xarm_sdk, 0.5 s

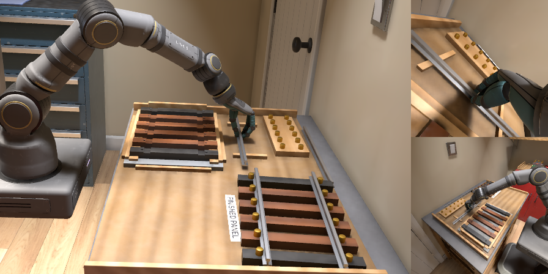R 587 173 43, 0 0 -100, 100 -3 0, 2, tips 12 32 105, 17 47 105, 3 48 105. Base. Camera 406 -1036 578, 6 91 -41, 100 -4 6
arm.set_servo_cartesian([587.0, 172.8, 42.6, -179.9, 0.0, 88.4])
arm.set_gripper_position(25)
arm.move_thumb(12.5, 32.4, 104.9)
arm.move_index(17.3, 46.9, 105.4)
arm.move_middle(3.4, 47.7, 104.9)
base.move(0.0, 0.0, 0.0)

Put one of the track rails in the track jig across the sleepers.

arm.set_servo_cartesian([555.5, 170.6, 99.4, -175.2, 0.2, 88.8])
arm.set_gripper_position(0)
arm.move_thumb(14.4, 47.5, 99.3)
arm.move_index(17.3, 37.5, 101.5)
arm.move_middle(3.6, 43.6, 103.7)
base.move(-0.1, 0.1, 0.0)
